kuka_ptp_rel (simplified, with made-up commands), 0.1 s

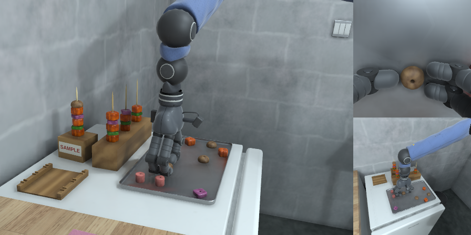R joints 103 29 -121 108 -63 3 91, 715 -125 6, 0 0 -100, 25 97 0, 33, tips 0 -28 159, 15 27 160, -15 27 160. Torso joints 713. Base. Camera 625 708 419, 8 -95 -31, -99 -11 6

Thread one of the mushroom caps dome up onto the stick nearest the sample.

GRIP(31.3)
SET_thumb({thumb_x 0.0, thumb_y 2.5, thumb_z -0.1})
SET_index({index_x 0.0, index_y -2.7, index_z -0.1})
SET_middle({middle_x 0.0, middle_y -2.7, middle_z -0.2})
